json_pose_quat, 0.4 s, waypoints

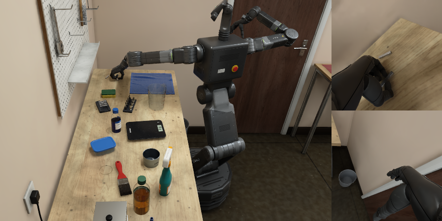R 333 -377 476, 0 0 -100, 95 30 0, 96, tips 15 -12 123, 21 106 124, 4 106 125, -13 107 122, -28 104 102. L 507 527 150, -1 0 -100, -44 -90 0, 5, tips 17 -32 107, 18 -61 108, 6 -43 74, -10 -40 66, -22 -39 60. Base. Camera -1437 1080 1242, 74 -37 -56, -42 -91 5
{"right": {"position": [0.333, -0.377, 0.476], "rotation": [0.002, 0.592, 0.806, -0.001], "gripper": 0.096, "thumb": [0.015, -0.012, 0.123], "index": [0.021, 0.106, 0.124], "middle": [0.004, 0.106, 0.125], "ring": [-0.013, 0.107, 0.122], "little": [-0.028, 0.104, 0.102]}, "left": {"position": [0.507, 0.527, 0.150], "rotation": [0.000, -0.974, 0.226, 0.003], "gripper": 0.005, "thumb": [0.017, -0.032, 0.107], "index": [0.018, -0.061, 0.108], "middle": [0.006, -0.043, 0.074], "ring": [-0.010, -0.040, 0.066], "little": [-0.022, -0.039, 0.060]}, "base": [0.000, 0.000, 0.000]}

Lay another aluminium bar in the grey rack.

{"left": {"position": [0.508, 0.527, 0.149], "rotation": [-0.002, -0.974, 0.226, -0.001], "gripper": 0.000, "thumb": [0.017, -0.037, 0.107], "index": [0.019, -0.056, 0.108], "ring": [-0.010, -0.041, 0.065], "little": [-0.021, -0.039, 0.060]}}
